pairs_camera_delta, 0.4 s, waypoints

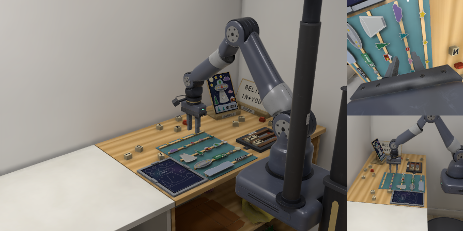R 86 58 1794, 1 93 38, -66 -28 70, 37. Base. Camera 844, -1 -92 -39

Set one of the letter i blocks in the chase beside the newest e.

position x=-86 y=+28 z=-60 rotation rx=+0.3 ry=+12.4 rz=+5.0 | base forward=+0 left=+0 turn_left=+0.0
